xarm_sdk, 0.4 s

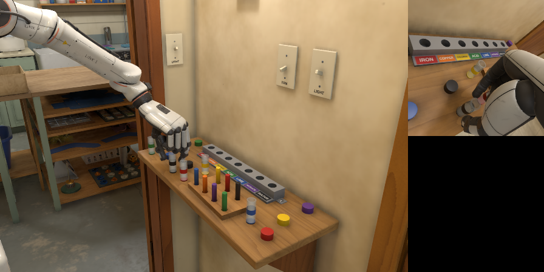R 703 66 58, 0 0 -100, 55 -84 0, 23, tips 21 35 176, 21 98 178, 9 62 106, -14 57 94, -31 56 85. Camera 161 -786 528, 58 73 -37, 78 -62 -1
arm.set_servo_cartesian([703.1, 66.5, 58.4, 179.9, 0.2, 33.4])
arm.set_gripper_position(146)
arm.move_thumb(21.2, 35.0, 176.5)
arm.move_index(21.5, 97.5, 178.4)
arm.move_middle(8.8, 61.7, 105.5)
arm.move_ring(-14.0, 57.3, 93.6)
arm.move_little(-30.6, 55.5, 84.9)

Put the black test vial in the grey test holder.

arm.set_servo_cartesian([702.9, 66.3, 58.7, 179.9, 0.1, 33.4])
arm.set_gripper_position(91)
arm.move_thumb(21.2, 41.0, 176.5)
arm.move_index(21.5, 91.5, 178.4)
arm.move_middle(8.3, 61.7, 105.6)
arm.move_ring(-14.1, 57.3, 93.6)
arm.move_little(-30.3, 55.6, 85.1)
